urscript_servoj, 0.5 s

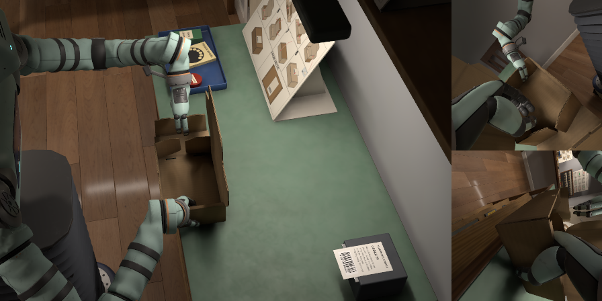R joints 36 45 -35 116 70 -69 -22, 483 -112 816, 49 -5 -87, 6 100 -2, 5, tips 11 31 103, 17 48 104, 4 49 104. L joints 53 40 -24 101 118 -108 -4, 484 118 913, 0 0 -100, 0 100 0, 8, tips 11 -32 102, 18 -50 104, 3 -54 105. Torso joints 207. Base. Camera 399 -1007 2095, 12 65 -75, 98 -19 -1
servoj([0.6208, 0.7799, -0.6189, 2.0307, 1.2156, -1.2065, -0.3867]) # right
rq_move(239) # right
set_thumb([0.011, 0.031, 0.103]) # right
set_index([0.017, 0.048, 0.104]) # right
set_middle([0.004, 0.049, 0.104]) # right
servoj([0.9184, 0.7017, -0.4206, 1.7610, 2.0618, -1.8875, -0.0637]) # left
rq_move(231) # left
set_thumb([0.011, -0.032, 0.102]) # left
set_index([0.018, -0.050, 0.104]) # left
set_middle([0.003, -0.054, 0.105]) # left
set_torso([0.207])
set_base([0.000, 0.000, 0.0000])

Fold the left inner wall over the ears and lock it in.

servoj([0.6166, 0.7777, -0.6199, 2.0228, 1.2134, -1.1965, -0.4009]) # right
rq_move(254) # right
set_thumb([0.014, 0.043, 0.099]) # right
set_index([0.017, 0.045, 0.103]) # right
set_middle([0.004, 0.046, 0.103]) # right
servoj([0.8971, 0.7147, -0.4138, 1.7998, 1.9924, -1.8382, 0.0141]) # left
rq_move(183) # left
set_thumb([0.013, -0.022, 0.104]) # left
set_index([0.018, -0.057, 0.105]) # left
set_middle([0.003, -0.057, 0.105]) # left
set_torso([0.206])
set_base([0.000, 0.000, 0.0001])
